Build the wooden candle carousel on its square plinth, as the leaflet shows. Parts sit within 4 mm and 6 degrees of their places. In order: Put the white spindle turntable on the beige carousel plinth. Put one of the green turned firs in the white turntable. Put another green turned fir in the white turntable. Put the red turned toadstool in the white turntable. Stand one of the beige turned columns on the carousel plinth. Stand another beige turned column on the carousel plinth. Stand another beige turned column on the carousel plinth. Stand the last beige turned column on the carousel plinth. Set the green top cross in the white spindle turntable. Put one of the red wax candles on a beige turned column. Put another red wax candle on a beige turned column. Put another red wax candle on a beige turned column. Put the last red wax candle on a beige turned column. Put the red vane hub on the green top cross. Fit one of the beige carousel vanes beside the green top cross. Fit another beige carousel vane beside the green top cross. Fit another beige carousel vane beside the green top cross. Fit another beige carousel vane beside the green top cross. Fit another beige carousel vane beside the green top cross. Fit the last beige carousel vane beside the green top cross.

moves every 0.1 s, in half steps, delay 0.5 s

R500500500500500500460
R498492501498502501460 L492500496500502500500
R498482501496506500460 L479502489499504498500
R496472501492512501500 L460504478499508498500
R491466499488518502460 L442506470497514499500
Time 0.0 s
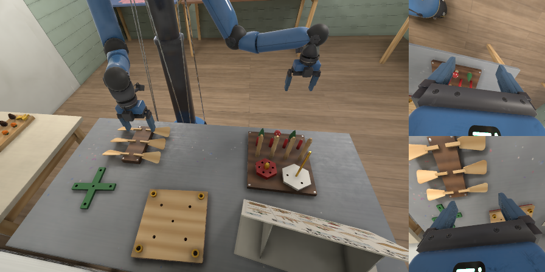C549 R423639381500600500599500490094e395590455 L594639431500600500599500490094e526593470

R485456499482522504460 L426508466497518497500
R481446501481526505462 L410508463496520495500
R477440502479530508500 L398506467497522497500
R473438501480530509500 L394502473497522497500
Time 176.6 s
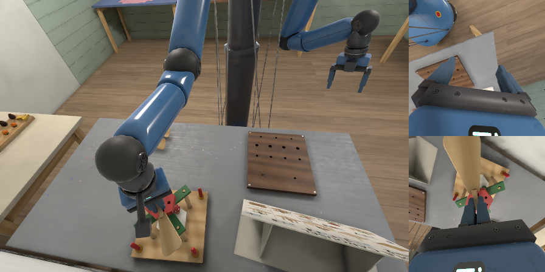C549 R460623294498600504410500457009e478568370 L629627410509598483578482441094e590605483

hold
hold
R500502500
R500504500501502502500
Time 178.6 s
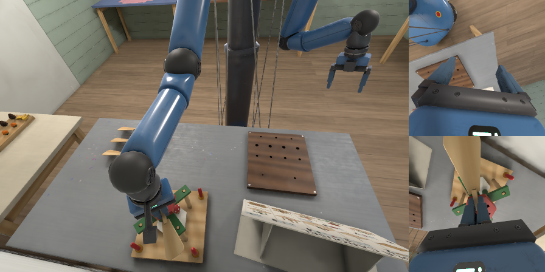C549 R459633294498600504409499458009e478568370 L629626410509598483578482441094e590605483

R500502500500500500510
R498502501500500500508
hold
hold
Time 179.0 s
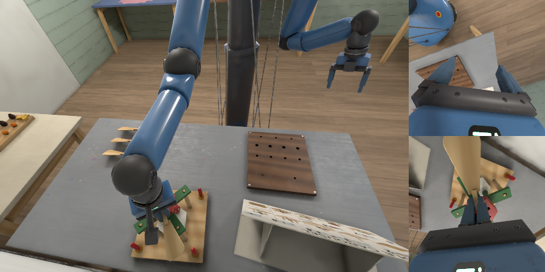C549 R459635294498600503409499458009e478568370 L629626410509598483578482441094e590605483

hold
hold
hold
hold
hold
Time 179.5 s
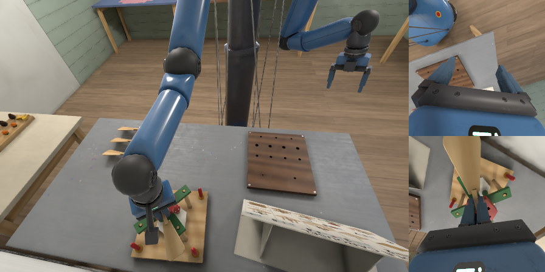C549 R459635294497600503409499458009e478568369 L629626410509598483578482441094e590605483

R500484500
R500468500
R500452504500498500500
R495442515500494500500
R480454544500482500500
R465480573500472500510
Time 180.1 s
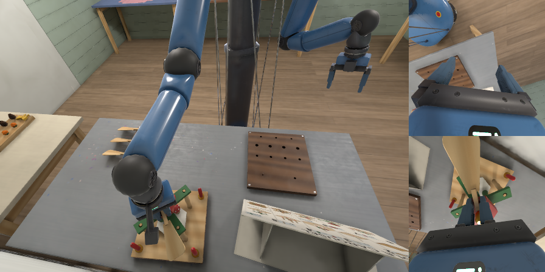C549 R459636294498600504409499458017e478568370 L629626410509598483578482441094e590605483

R457502591499470498500
R454514596502472499500
R452524596502474499500
R453528594502476499500
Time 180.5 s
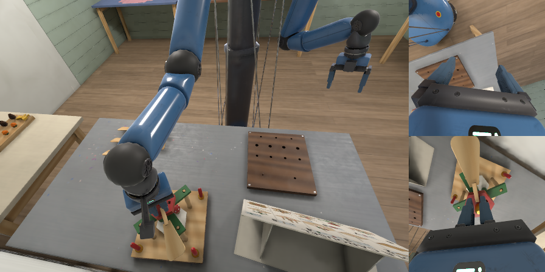C549 R459626295497600503410499456017e478570371 L629626410509598483578482441094e590605483

R455532593500478500500
R455532591501480502500
R457534592503482501500
R460536594502482499500
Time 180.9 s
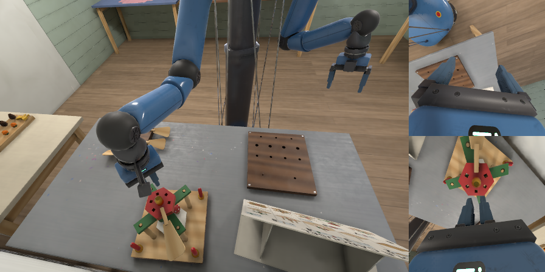C549 R450624313497600502421499438017e476585386 L629626410509598483578482441094e590605483

R459538592502482499500
R458538590502482499500
R458540588502482499500
R458542588501482502500
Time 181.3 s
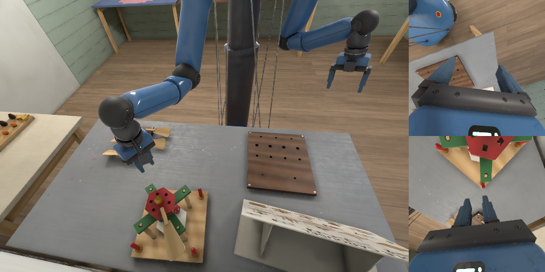C549 R439631333497600501433498426027e474595401 L629626410509598483578482441094e590605483

R460544587501482502500
R459546585500482500500
R459548585500480500500
R461552585503478501500
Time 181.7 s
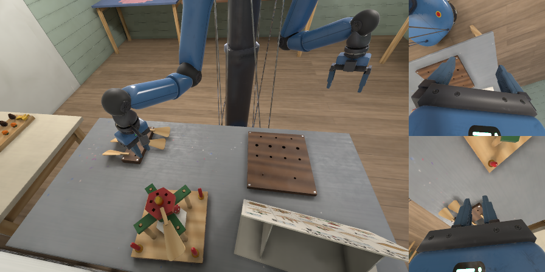C549 R429640356497600501446500416027e476602419 L629626410509598483578482441094e590605483

R461554580503478501500
R464556575501476502500
R470556562501476502500
R477552549500480500500
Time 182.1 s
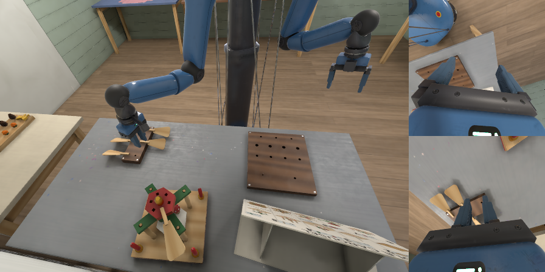C549 R421649372497600501456499410027e478605427 L629626410509598483578482441094e590605483

R486542531500488500500
R493530515501494502500
R498516505
hold
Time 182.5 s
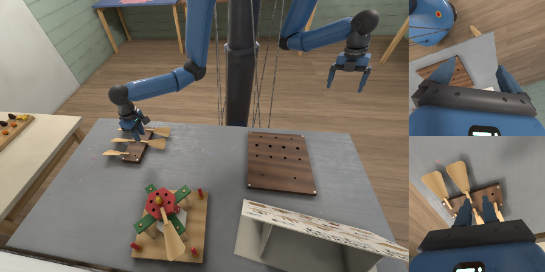C549 R411662392497600501475500403027e480606434 L629626410509598483578482441094e590605483

hold
hold
R500508500
R499518498
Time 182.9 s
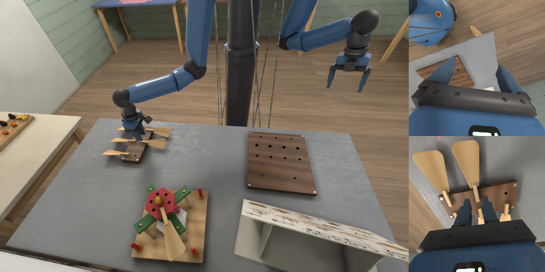C549 R408670397497600500483500401027e480606435 L629626410509598483578482441094e590605483

R497528499
R498532501
R500528500
R500520500
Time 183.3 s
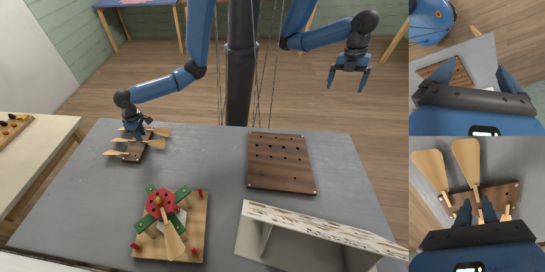C549 R408671397496600500483500401027e480606435 L629626410509598483578482441094e590605483

R500510500
R500504500
hold
R503500501500498500473
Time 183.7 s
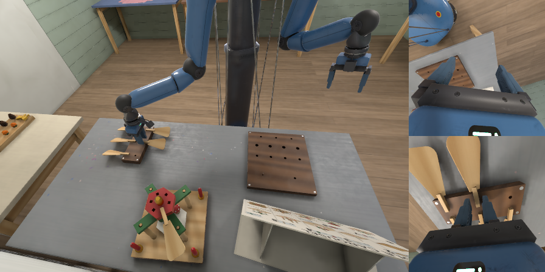C549 R408677397497600501483500401027e479606435 L629626410509598483578482441094e590605483

hold
R500498500
hold
hold
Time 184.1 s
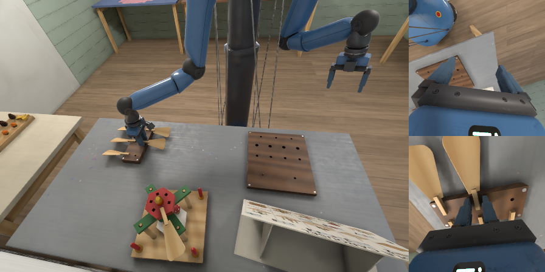C549 R408680397496600500483500401027e479606434 L629626410509598483578482441094e590605483

hold
hold
hold
R500488500
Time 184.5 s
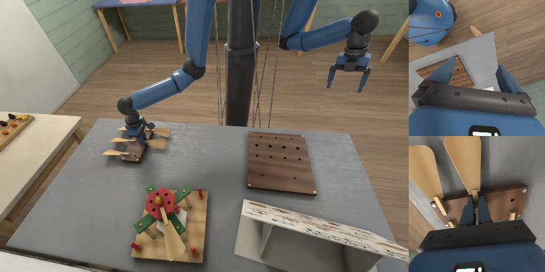C549 R408679397496600500484500401010e479606435 L629626410509598483578482441094e590605483

R500476500
R500470500
R501464497
R508456486
R517448470
R527442452500498500500
